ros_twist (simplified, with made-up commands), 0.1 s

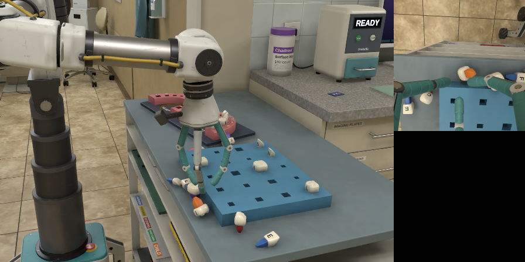R 329 -584 91, 8 0 -100, 45 89 4, 31, tips 0 -22 199, 19 11 199, -19 11 199. Base. Camera 66 -1328 527, 29 88 -37, 95 -31 2

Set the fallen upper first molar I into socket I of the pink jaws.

twist: {linear: {x: 0.000, y: 0.014, z: 0.000}, angular: {x: -0.04, y: 0.09, z: -0.04}}
gripper: {position: 0.025}
thumb: {thumb_x: 0.000, thumb_y: 0.012, thumb_z: 0.002}
index: {index_x: -0.011, index_y: -0.009, index_z: 0.007}
middle: {middle_x: 0.016, middle_y: -0.002, middle_z: 0.007}
cmd_vel: {linear: {x: 0.000, y: 0.000}, angular: {z: 0.00}}
